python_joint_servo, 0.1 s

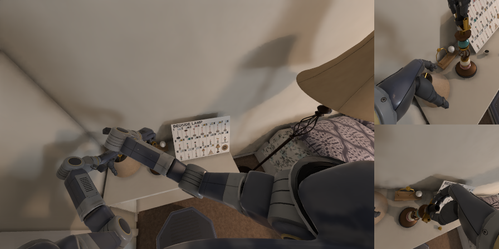R joints -45 45 -10 61 -30 -101 80, 493 110 331, 0 0 -100, 82 -57 0, 24, tips 14 25 125, 24 63 127, 7 64 126, -10 43 56, -22 42 51. L joints 15 14 17 83 33 -85 -54, 462 281 223, -9 -19 -98, -91 43 0, 96, tips 14 10 124, 24 -103 125, 6 -104 125, -10 -40 66, -22 -39 60. Torso joints 786. Base. Camera 109 -14 902, 62 -15 -77, -23 -97 0
right.servo_j([-0.785, 0.792, -0.173, 1.058, -0.531, -1.768, 1.389])
right.gripper.move(0.024)
right.move_thumb(0.014, 0.025, 0.125)
right.move_index(0.024, 0.063, 0.127)
right.move_middle(0.007, 0.064, 0.126)
right.move_ring(-0.010, 0.043, 0.056)
right.move_little(-0.022, 0.042, 0.051)
left.servo_j([0.269, 0.243, 0.303, 1.451, 0.574, -1.480, -0.934])
left.gripper.move(0.096)
left.move_thumb(0.014, 0.010, 0.124)
left.move_index(0.024, -0.103, 0.125)
left.move_middle(0.006, -0.104, 0.125)
left.move_ring(-0.010, -0.040, 0.066)
left.move_little(-0.022, -0.039, 0.060)
torso.move(0.786)
base.move(0.000, 0.000, 0.000)

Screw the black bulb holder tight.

right.servo_j([-0.698, 0.666, -0.225, 1.273, -0.429, -1.611, 1.022])
right.gripper.move(0.032)
right.move_thumb(0.015, 0.024, 0.125)
right.move_index(0.024, 0.069, 0.126)
right.move_middle(0.007, 0.070, 0.126)
right.move_ring(-0.010, 0.041, 0.062)
right.move_little(-0.022, 0.041, 0.055)
left.servo_j([0.268, 0.241, 0.303, 1.454, 0.573, -1.480, -0.932])
left.move_thumb(0.015, 0.009, 0.125)
left.move_middle(0.006, -0.104, 0.126)
left.move_ring(-0.010, -0.040, 0.065)
left.move_little(-0.021, -0.039, 0.059)
